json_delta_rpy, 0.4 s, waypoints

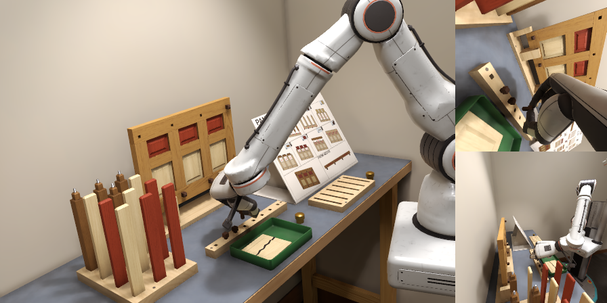R 579 9 65, -11 -63 -76, 94 -32 12, 0, tips 24 52 154, 26 81 157, 9 62 94, -14 58 84, -30 58 76. Base. Camera 99 1050 610, 42 -85 -30, -91 -41 -11

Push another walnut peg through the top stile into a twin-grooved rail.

{"arm": {"position": {"x": 28.4, "y": -28.6, "z": 60.1}, "rotation": {"roll": 12.7, "pitch": -17.1, "yaw": -16.9}, "thumb": {"thumb_x": 1.0, "thumb_y": 6.5, "thumb_z": -2.6}, "index": {"index_x": 1.1, "index_y": -6.6, "index_z": -3.1}, "middle": {"middle_x": 0.0, "middle_y": 2.3, "middle_z": -4.6}, "ring": {"ring_x": -1.1, "ring_y": 2.5, "ring_z": -4.4}, "little": {"little_x": -0.2, "little_y": 1.6, "little_z": -3.9}}}
